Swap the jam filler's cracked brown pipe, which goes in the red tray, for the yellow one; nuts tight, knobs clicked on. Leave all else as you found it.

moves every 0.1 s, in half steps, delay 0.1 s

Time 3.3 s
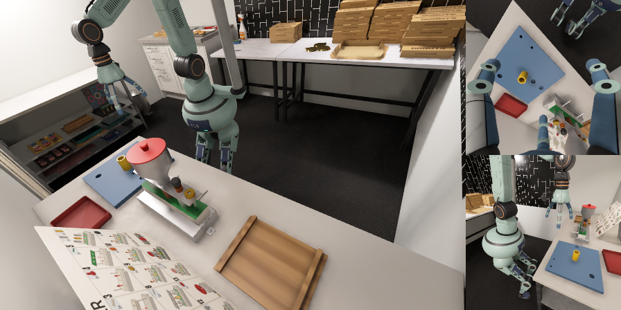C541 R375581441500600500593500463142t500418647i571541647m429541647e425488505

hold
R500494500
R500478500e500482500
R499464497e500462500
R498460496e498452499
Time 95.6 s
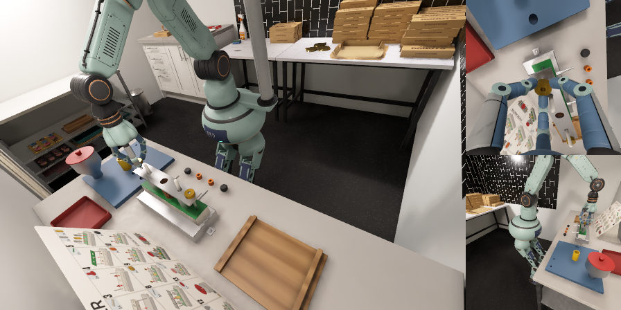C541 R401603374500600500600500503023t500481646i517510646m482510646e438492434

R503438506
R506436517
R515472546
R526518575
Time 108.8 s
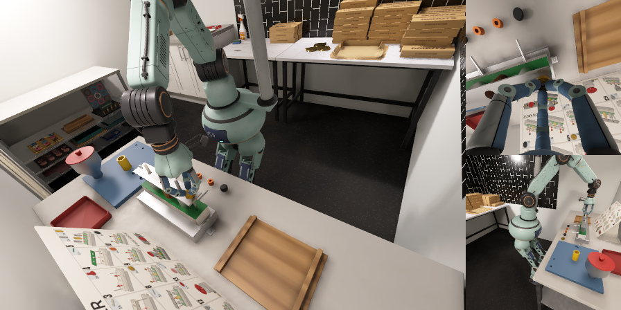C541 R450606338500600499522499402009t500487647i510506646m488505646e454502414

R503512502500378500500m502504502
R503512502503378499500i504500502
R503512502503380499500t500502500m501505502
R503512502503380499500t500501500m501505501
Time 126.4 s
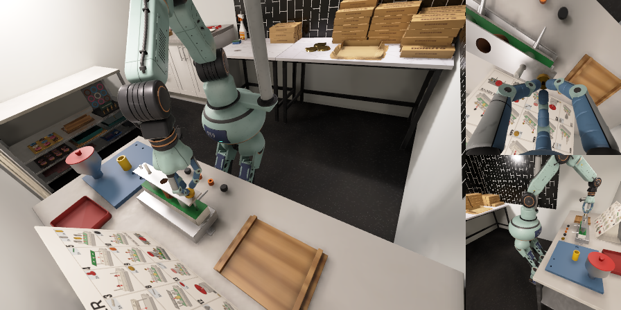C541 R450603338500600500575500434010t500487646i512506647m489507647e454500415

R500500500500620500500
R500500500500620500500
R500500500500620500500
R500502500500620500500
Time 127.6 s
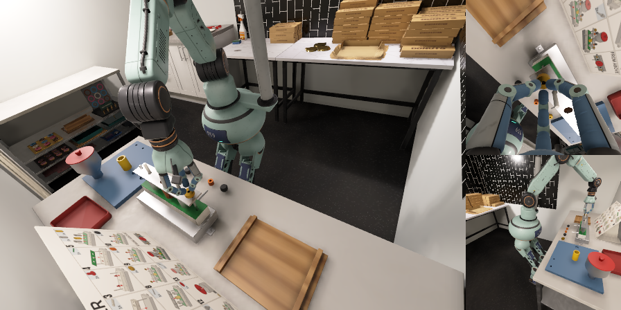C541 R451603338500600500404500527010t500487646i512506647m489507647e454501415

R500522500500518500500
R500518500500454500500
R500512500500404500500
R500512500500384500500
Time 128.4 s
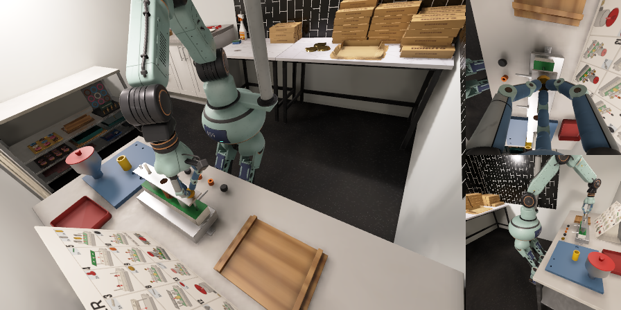C541 R450605338500600500421500439009t500488646i511507646m489507646e454501414

R501512498500378500500
R500512500500376500500
R500512500500376500500i502499501
R500512500500378500500t500498501m501501501
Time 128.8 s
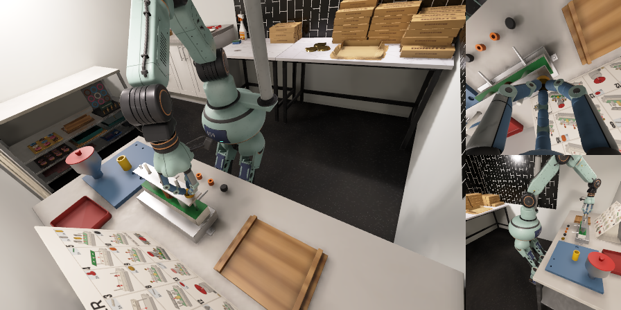C541 R451605338500600500488500401009t500488646i510507646m488506646e454501414

R500512500500378500500
R500512500502380501500
R502512501502378501500i502499501
R502512501501378498500
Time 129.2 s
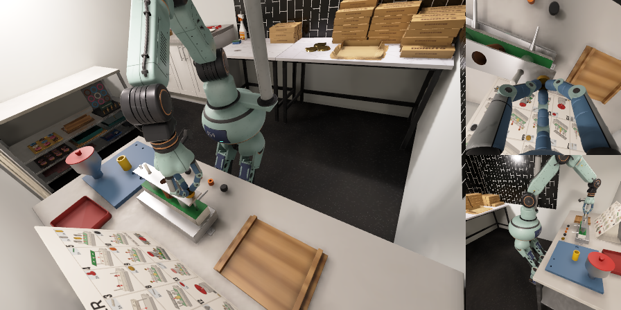C541 R451605338500600500577500437009t500487647i510506647m489506647e454501414

R502512501501376498500i503500501
R502512501502378501500
R502512501502378501500m500502501
R500512500501378498500m500503501
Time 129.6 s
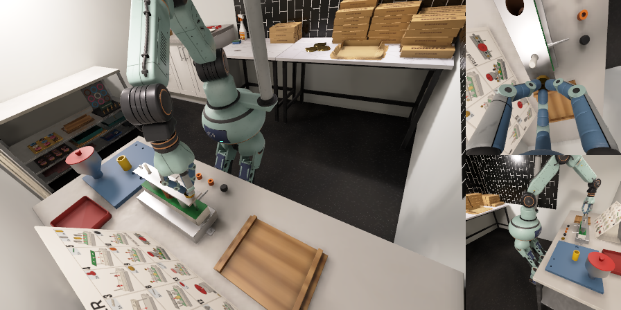C541 R451605338500600500598501521009t500487647i511506647m489505647e454501414

R500512500501378498500i503501501
R502512501500378500500
R502510501502384501500
R502498501502426501500m499503501
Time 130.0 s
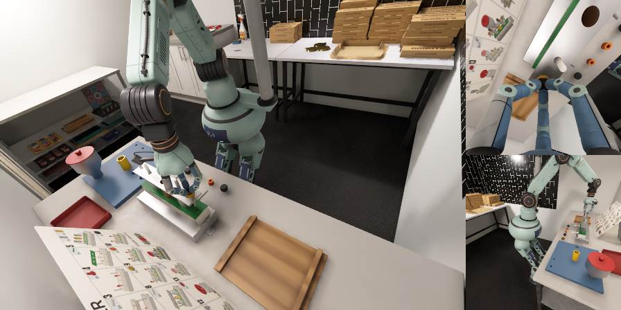C541 R451605338500600499545501589009t500487647i511506646m490506647e454501414

R500488500501472498500
R500488500t500499500i500501500m499501500
R499494502t500500499i499500499m499499499
Rt500501499i498500499
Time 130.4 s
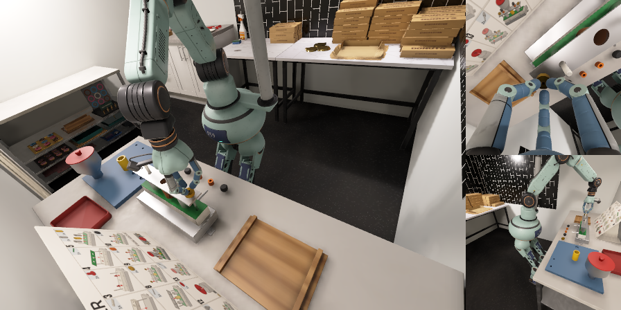C541 R451603338501600500524500597012t500486647i513507647m489508647e454501415

Rm500499500
R500498500500506500500
R498488499499544502500
R499478497499586502500
R499474497500604500500
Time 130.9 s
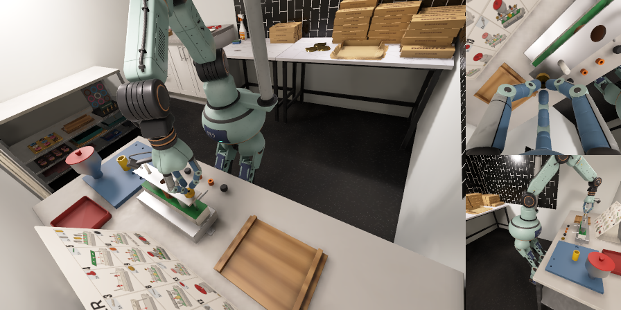C541 R450602338500600500538500593010t500487646i511507646m489507647e454500416

R501476498500608500500t500494500i505503500m494503500
R500486500500610500500t500488500i510506500m490505500
R500496500500608500500
R500500500500606500500
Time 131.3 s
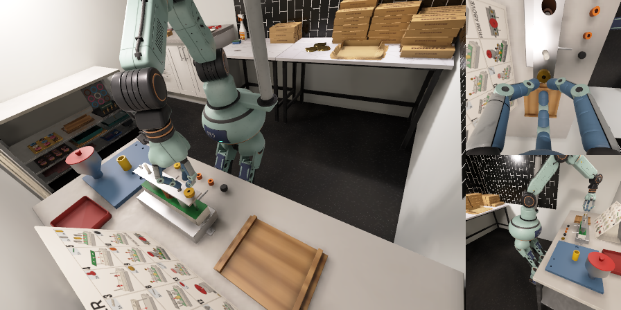C541 R450597338500600499593500537020t500482646i515509646m485509647e455499417

R500500500500606500500
R500500500500610500500
R500500500500608500500
R500502500500608500500
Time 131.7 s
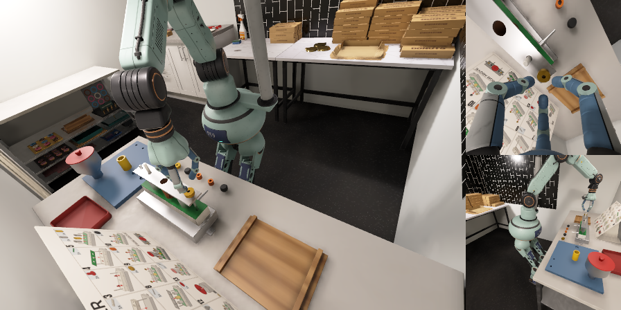C541 R450597338500600500591500459033t500475646i521512646m479512647e455499417

R500502500500608500500
R500500500500610500500
R500500500500608500500
R500508500500606500500
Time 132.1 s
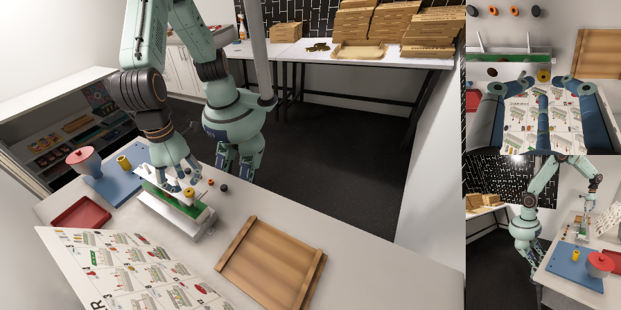C541 R450597338499600500531500405033t500475646i521512646m479512647e455499417

R500518500498608499500
R500526500498608499500
R500528500500598500500
R500528500500562500500
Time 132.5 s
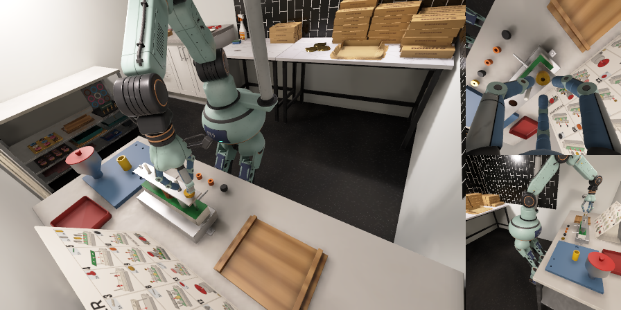C541 R450600338500600500453500412033t500475646i521512646m479512647e454500416

R500528500500524500500
R499526502
R499520502t500504500i496498500m505497500
R500510500
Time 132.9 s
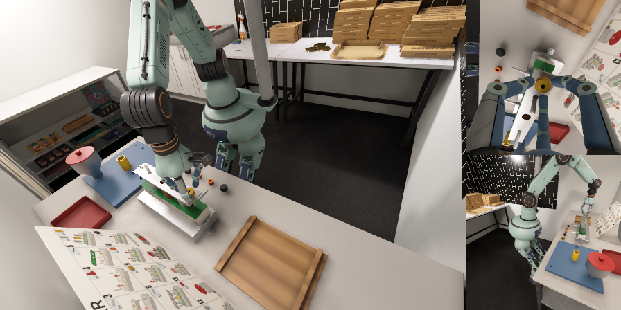C541 R450606338500600500430500428033t500475646i521512646m479512647e454502413

Rt500504500i496498500m505497499
Rt500505500i496497500m503498499
Rt500503499i496497498m505497498
Rt500507497i490494495m512493495
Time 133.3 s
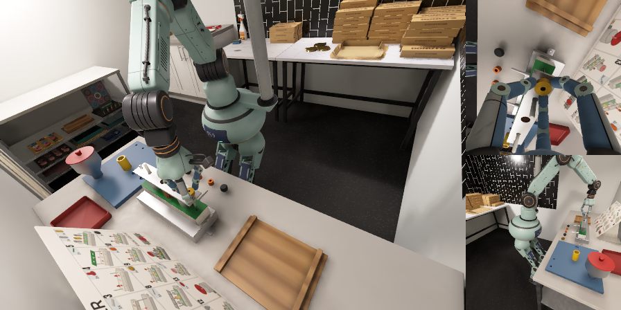C541 R450608338500600500431500428026t500479647i518511647m482510647e454502413

Rt500510495i486492492m516491492
Rt500508496i489494494m512493493
Rt500508496m512493494
Ri489494495
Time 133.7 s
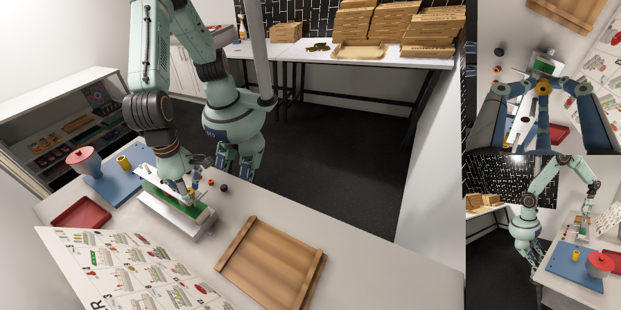C541 R450608338500600500431500428023t500480646i517510646m484510647e454502413

Rt500509496
Ri489493494m512492493
hold
R500500500500494500500i488493494m513491493
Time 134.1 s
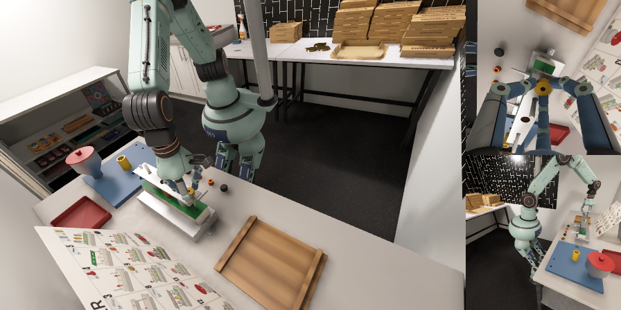C541 R450608338500600500431500428023t500480646i517510646m484510647e454502413

R502498501500464500500t500510496
R503498499500432500500i487493494
R503498499500416500500t500511495i487492493m514491492
R502498501500412500500t500512495i486491492m516490491
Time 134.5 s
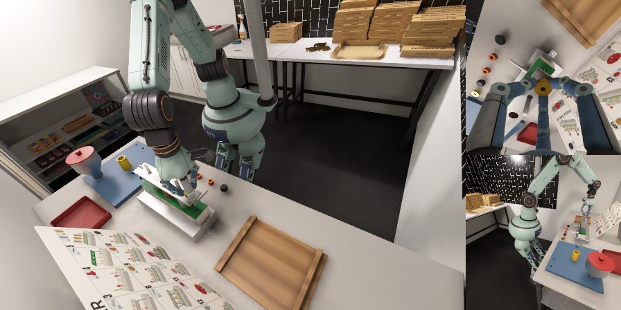C541 R450608338500600500459500409023t500480646i517510646m484509646e454502413

R502498501500410500500
R502498501500410500500
R503496499500412500500
R503496499501418498500
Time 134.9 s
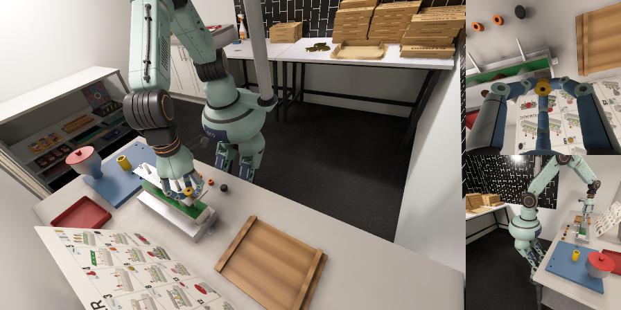C541 R451607338500600500524500403023t500480646i517510646m484509646e454502413

R500498500500448500500
R500500500500482500500
hold
hold
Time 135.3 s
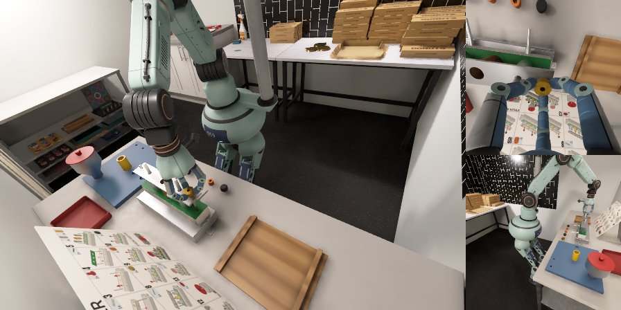C541 R451607338500600500553500415023t500479646i517510646m484509646e454502413

R502488501
R502474501
R500460500
R500450500
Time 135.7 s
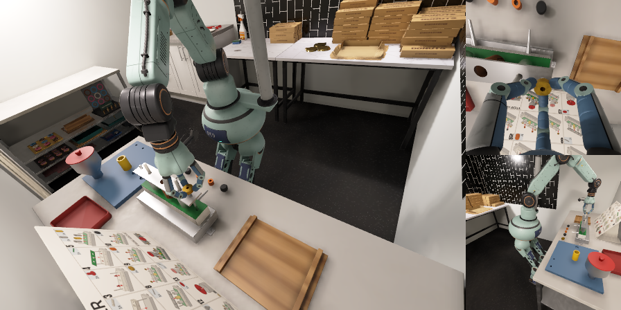C541 R451603338500600500553500415023t500479646i517510646m484509646e454501414

R505438503
R515436511
R538474531
R560520548
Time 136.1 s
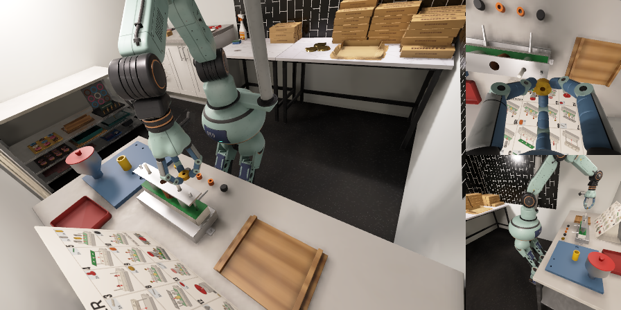C541 R453591340500600499553500415023t500479646i517510646m484509646e455497420

R570540554
R570544554
R569552553t500513494i487491493m515489491
R562560549
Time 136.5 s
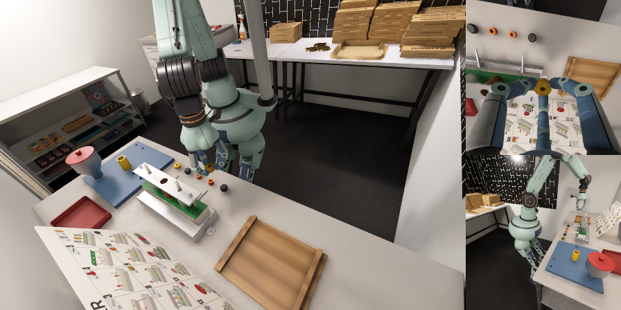C541 R468600352500600500553500415023t500479646i517510646m484509646e460493425

R550572541
R538582531
R523592520
R512598511
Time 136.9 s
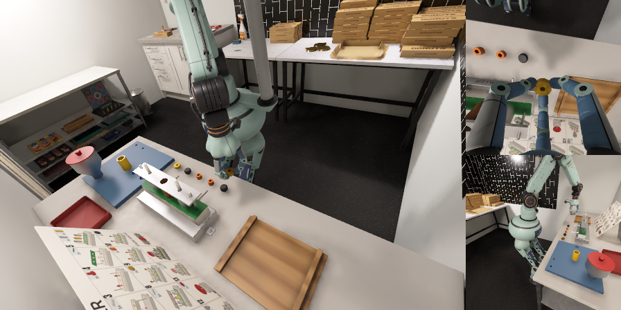C541 R478617360500600500553500415023t500479646i517510646m484509646e464494422

R506598506
R502592501
R499574502
R500554500
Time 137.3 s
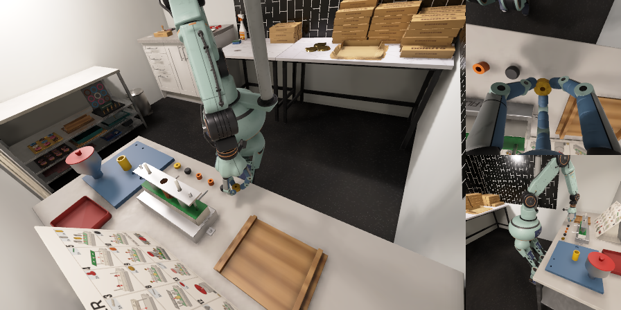C541 R479637361500600500553500415023t500479646i517510646m484509646e466504411

R500538500
R500524500t500510495i490494495m511492494
R499514502t500503499i496498499m504497499
R500504500t500499500i501500500m499501500
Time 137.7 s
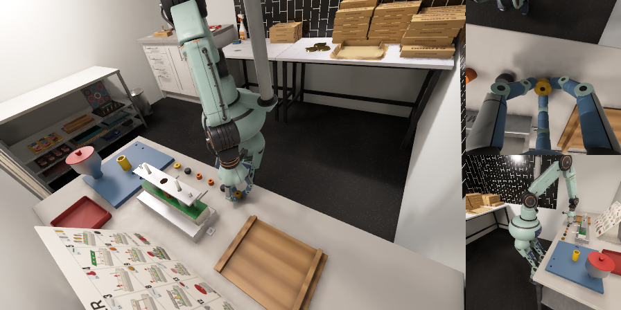C541 R479645361500600500553500415023t500479646i517510646m484509646e467509405

Rt500497500i503501500m497502500
Rt500496500i504502500m496502500
Rm497502500
Rm496502500
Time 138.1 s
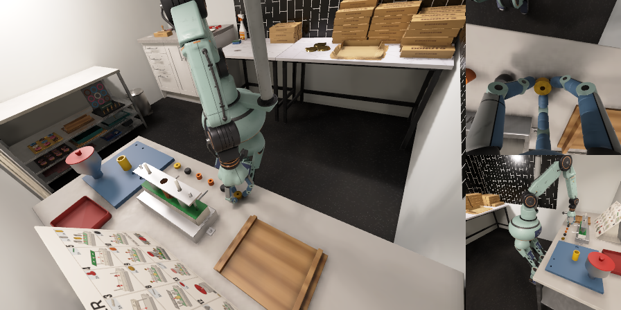C541 R479645361500600500553500415031t500475646i520511646m481511647e467509405

Rt500499500i501501500m497502500
Ri501501500
Rt500499500i501501500
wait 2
R500484500
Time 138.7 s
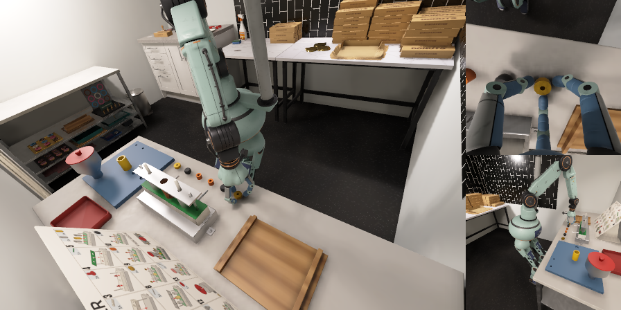C541 R479645361500600500553500415036t500474646i523513646m477513647e467509405

R500466500
R500444500
R500426500
R500410500
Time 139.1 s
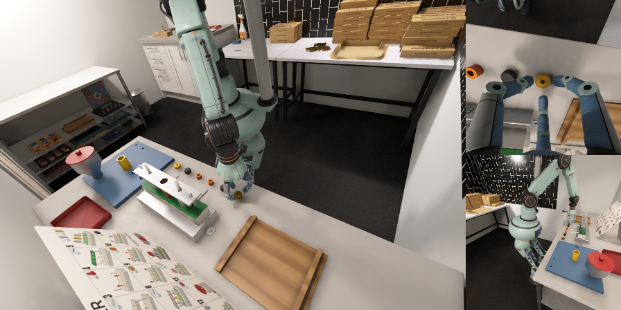C541 R479640361500600500553500415037t500473646i523513646m477513647e466505409

R498402499
R489400496
R477404496502504501500
R456414493502522501500
